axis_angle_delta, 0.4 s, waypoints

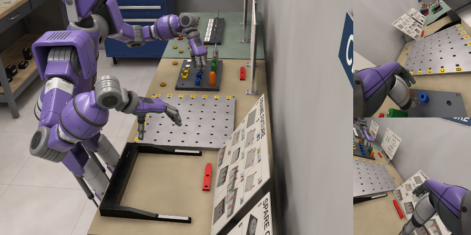R 388 -383 243, 14 10 -98, 81 56 17, 96, tips 15 -12 123, 21 106 124, 4 106 125, -13 107 122. L 429 333 92, 0 0 -100, -57 82 0, 38, tips 15 -20 124, 24 -73 125, 6 -74 125, -10 -40 66. Base. Camera 626 -1335 924, -15 82 -55, 99 15 -6

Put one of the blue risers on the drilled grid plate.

right position: 0.0 0.0 0.0; thumb: 0.0 0.0 0.0; index: 0.0 0.0 0.0; middle: 0.0 0.0 0.0; ring: 0.0 0.0 0.0
left position: -0.1 0.0 -4.2; rotation: 0.01 0.00 -1.00 4.5; gripper: 3.8; thumb: 0.0 0.0 0.0; index: 0.0 0.0 0.0; middle: 0.0 0.0 0.0; ring: 0.1 0.0 0.0
base: 0.0 0.0 0.0
